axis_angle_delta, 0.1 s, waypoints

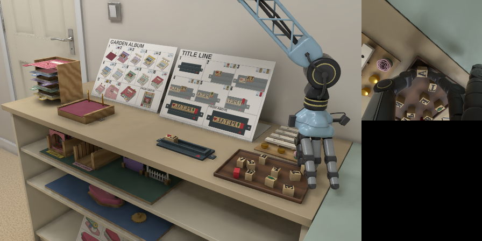R 817 -238 835, 1 0 -100, -54 -84 0, 23, tips 0 -24 176, 30 121 161, 0 23 178, -30 124 157. Camera 34 -736 1302, 53 77 -37, 83 -56 2

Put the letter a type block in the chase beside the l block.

position: 0.0 0.0 1.1; rotation: 0.12 0.18 0.98 0.9; gripper: 0.6; thumb: 0.0 1.5 -0.6; index: 0.0 -0.5 0.4; middle: 0.0 -2.4 -1.0; ring: 0.0 -0.6 0.5
